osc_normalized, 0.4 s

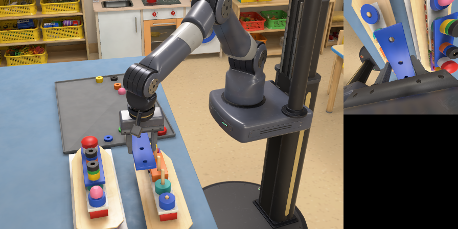R 543 302 190, -2 -17 -99, 99 -15 0, 53. Base. Camera 794 1232 865, -29 -81 -51, -94 34 0

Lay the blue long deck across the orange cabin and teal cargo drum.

[-0.002, -0.003, -0.030, 0.000, 0.000, 0.000, 0.23, 0.000, 0.000, 0.000]
